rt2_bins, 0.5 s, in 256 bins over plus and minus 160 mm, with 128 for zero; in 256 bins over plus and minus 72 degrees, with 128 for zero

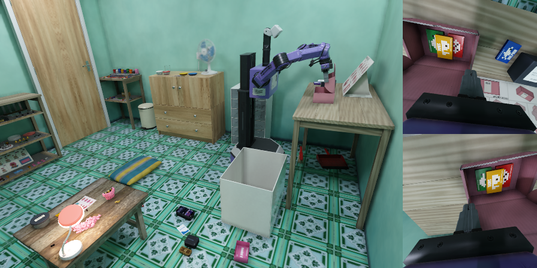R 528 -157 586, 22 1 -98, -6 100 0, 2. L 518 38 587, 22 1 -98, -4 100 0, 2. Base. Camera 564 -2006 950, -47 78 -40, 87 49 -7

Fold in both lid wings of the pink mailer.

0 112 127 113 130 103 128 255 112 128 113 130 103 128 255 128 128 128
